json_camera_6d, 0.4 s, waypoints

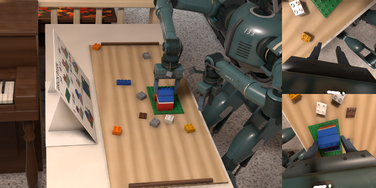R 102 -14 1892, -9 81 58, -98 2 -18, 74. L 261 45 1846, -8 80 59, 72 -37 59, 48. Base. Camera 1189, 9 -80 -59
{"right": {"position": [0.102, -0.014, 1.892], "rotation": [0.160, 0.590, -0.792, -0.983, 0.023, -0.182], "gripper": 0.074}, "left": {"position": [0.261, 0.045, 1.846], "rotation": [-0.692, -0.471, 0.548, 0.718, -0.365, 0.593], "gripper": 0.048}, "base": [0.000, 0.000, 0.000]}

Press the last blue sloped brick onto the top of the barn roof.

{"right": {"position": [0.096, -0.040, 1.881], "rotation": [0.156, 0.590, -0.792, -0.984, 0.020, -0.179], "gripper": 0.074}, "left": {"position": [0.261, 0.046, 1.847], "rotation": [-0.692, -0.471, 0.548, 0.718, -0.365, 0.593], "gripper": 0.048}, "base": [0.000, 0.000, 0.000]}
